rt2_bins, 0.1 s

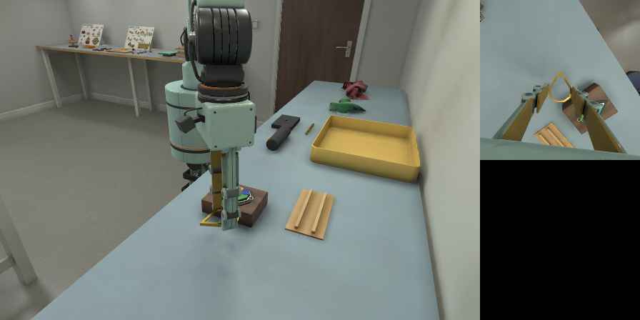R 519 -696 86, 1 -3 -100, -70 71 -3, 62. Camera 759 -1137 462, -38 81 -46, 90 43 2

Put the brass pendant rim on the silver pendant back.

0 125 142 130 128 129 100 170
